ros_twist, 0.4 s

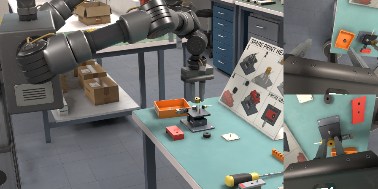R 621 -71 108, 0 0 -100, -99 -11 0, 23. L 619 204 260, 0 0 -100, 0 -100 0, 110. Camera 97 -1634 712, 19 92 -33, 98 -21 -5

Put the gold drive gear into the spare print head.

right_twist: {linear: {x: -0.001, y: -0.001, z: -0.066}, angular: {x: 0.00, y: 0.00, z: 0.00}}
right_gripper: {position: 0.001}
left_twist: {linear: {x: 0.000, y: 0.000, z: 0.000}, angular: {x: 0.00, y: 0.00, z: 0.00}}
left_gripper: {position: 0.110}
